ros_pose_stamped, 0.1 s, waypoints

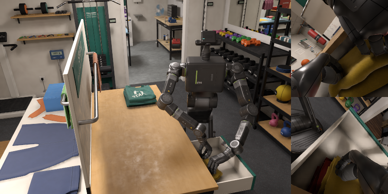R 424 -27 711, 20 -31 -93, -28 89 -35, 0, tips 15 40 124, 21 54 125, 4 53 125, -13 49 122, -28 51 109. L 572 20 719, 29 -30 -91, -31 87 -39, 0, tips 15 -39 124, 21 -54 125, 4 -54 125, -13 -49 122, -27 -51 109. Base. Camera 1765 -228 1837, -89 -12 -44, -12 99 -3
right_pose: {position: {x: 0.4238, y: -0.0269, z: 0.7113}, orientation: {x: -0.157, y: 0.970, z: -0.171, w: 0.076}}
right_gripper: {position: 0.0000}
right_thumb: {thumb_x: 0.0151, thumb_y: 0.0399, thumb_z: 0.1241}
right_index: {index_x: 0.0210, index_y: 0.0541, index_z: 0.1249}
right_middle: {middle_x: 0.0039, middle_y: 0.0532, middle_z: 0.1246}
right_ring: {ring_x: -0.0127, ring_y: 0.0486, ring_z: 0.1218}
right_little: {little_x: -0.0281, little_y: 0.0506, little_z: 0.1090}
left_pose: {position: {x: 0.5718, y: 0.0201, z: 0.7187}, orientation: {x: -0.182, y: 0.959, z: -0.179, w: 0.119}}
left_gripper: {position: 0.0001}
left_thumb: {thumb_x: 0.0148, thumb_y: -0.0388, thumb_z: 0.1241}
left_index: {index_x: 0.0207, index_y: -0.0541, index_z: 0.1248}
left_middle: {middle_x: 0.0038, middle_y: -0.0537, middle_z: 0.1249}
left_ring: {ring_x: -0.0127, ring_y: -0.0490, ring_z: 0.1215}
left_little: {little_x: -0.0273, little_y: -0.0510, little_z: 0.1091}
base: {forward: 0.0000, left: 0.0000, turn_left: 0.000}

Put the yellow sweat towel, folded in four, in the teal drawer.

right_pose: {position: {x: 0.4256, y: -0.0310, z: 0.7108}, orientation: {x: -0.157, y: 0.969, z: -0.173, w: 0.076}}
right_thumb: {thumb_x: 0.0147, thumb_y: 0.0399, thumb_z: 0.1237}
right_index: {index_x: 0.0210, index_y: 0.0544, index_z: 0.1250}
right_middle: {middle_x: 0.0039, middle_y: 0.0528, middle_z: 0.1248}
right_ring: {ring_x: -0.0127, ring_y: 0.0494, ring_z: 0.1218}
right_little: {little_x: -0.0280, little_y: 0.0505, little_z: 0.1090}
left_pose: {position: {x: 0.5733, y: 0.0154, z: 0.7184}, orientation: {x: -0.182, y: 0.958, z: -0.187, w: 0.120}}
left_gripper: {position: 0.0000}
left_thumb: {thumb_x: 0.0148, thumb_y: -0.0395, thumb_z: 0.1238}
left_index: {index_x: 0.0207, index_y: -0.0543, index_z: 0.1249}
left_middle: {middle_x: 0.0038, middle_y: -0.0539, middle_z: 0.1250}
left_ring: {ring_x: -0.0126, ring_y: -0.0505, ring_z: 0.1215}
left_little: {little_x: -0.0270, little_y: -0.0529, little_z: 0.1091}
